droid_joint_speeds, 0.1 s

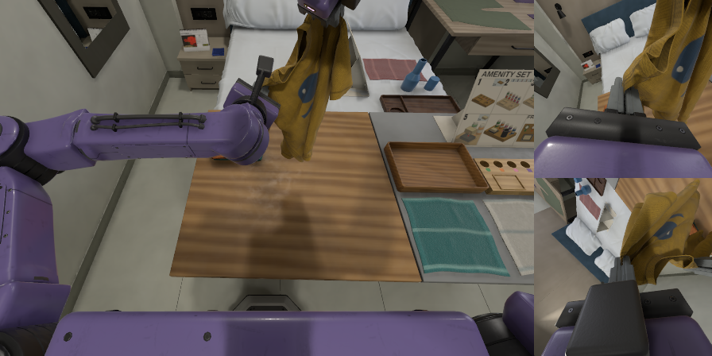R joints 152 18 58 90 73 97 -21, 562 -113 583, 64 -29 -71, -51 53 -67, 3. L joints 95 33 90 121 -8 97 30, 564 14 437, 95 -14 -28, -26 -85 -46, 7. Torso joints 836. Base. Head 0 57. Camera 120 0 758, 54 0 -84, 0 -100 0

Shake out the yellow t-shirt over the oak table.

[0.01, 0.40, 0.05, 0.50, -0.12, -0.35, 0.01, 0.97, 0.15, 0.26, 0.06, 0.14, 0.50, -0.31, -0.56, 0.92, -0.001, 0.000, 0.000, 0.00, 0.00, 0.00]
